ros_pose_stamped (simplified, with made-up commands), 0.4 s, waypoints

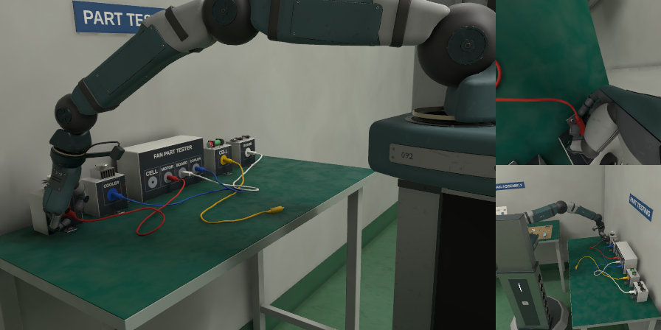R 368 -653 833, -41 -52 -75, 81 17 -56, 12, tips 18 28 106, 18 66 107, 7 43 74. Base. Camera 734 239 1148, -69 -69 -24, -70 71 -3
pose: {position: {x: 0.3680, y: -0.6526, z: 0.8332}, orientation: {x: -0.540, y: -0.765, z: 0.351, w: 0.019}}
gripper: {position: 0.0117}
thumb: {thumb_x: 0.0176, thumb_y: 0.0280, thumb_z: 0.1063}
index: {index_x: 0.0178, index_y: 0.0662, index_z: 0.1073}
middle: {middle_x: 0.0066, middle_y: 0.0433, middle_z: 0.0738}
base: {forward: 0.0000, left: 0.0000, turn_left: 0.000}

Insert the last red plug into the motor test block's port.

pose: {position: {x: 0.3645, y: -0.6334, z: 0.8327}, orientation: {x: -0.539, y: -0.766, z: 0.349, w: 0.018}}
thumb: {thumb_x: 0.0179, thumb_y: 0.0278, thumb_z: 0.1061}
index: {index_x: 0.0178, index_y: 0.0663, index_z: 0.1073}
middle: {middle_x: 0.0066, middle_y: 0.0436, middle_z: 0.0732}
base: {forward: -0.0001, left: 0.0000, turn_left: 0.000}
